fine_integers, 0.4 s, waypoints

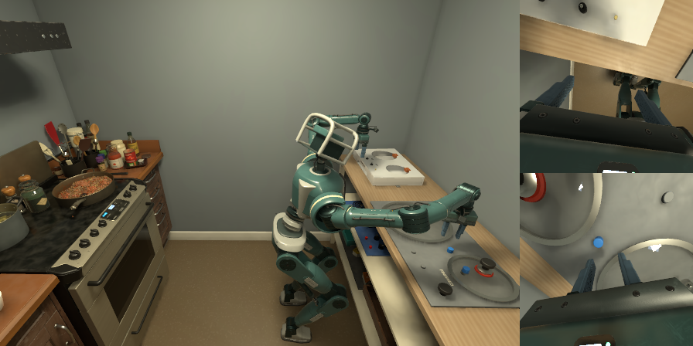R 544 -255 87, 0 1 -100, -96 29 0, 42. L 334 374 191, 0 0 -100, 0 -100 0, 110. Base. Camera -205 -1143 857, -5 88 -47, 100 4 -2
54442,-25526,8692,-18679,25214,56,4169,33415,37407,19128,31412,-2,12,11000,0,0,0

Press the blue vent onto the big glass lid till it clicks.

55018,-27695,7813,-19060,24929,119,4169,33425,37421,19105,31416,2,2,11000,-2,-11,0
